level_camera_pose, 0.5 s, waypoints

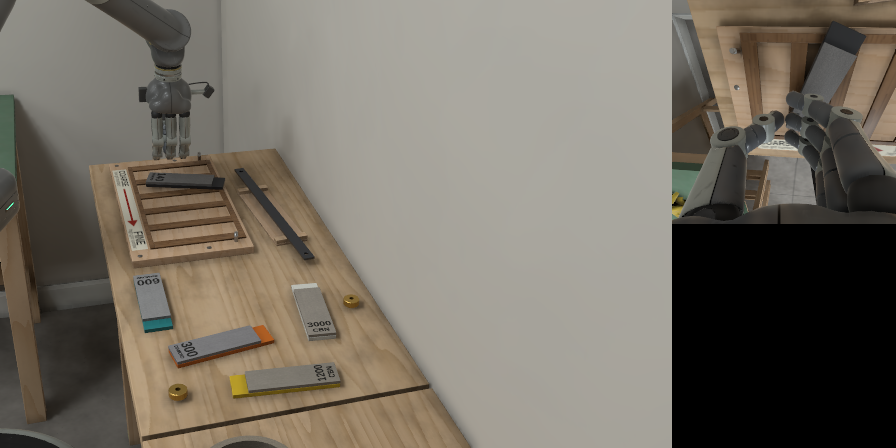R -352 820 1866, -5 100 5, 28 6 -96, 0, tips 0 -12 176, 30 11 178, 0 12 178, -30 12 178. Base. Camera 911, 2 47 88, 100 -4 0
R412705716495600505528506404000t500500500i500500500m500500500r500500500 B500500500

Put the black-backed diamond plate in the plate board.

R419702709503600504508504400057t500470500i500528500m500527500r500527500
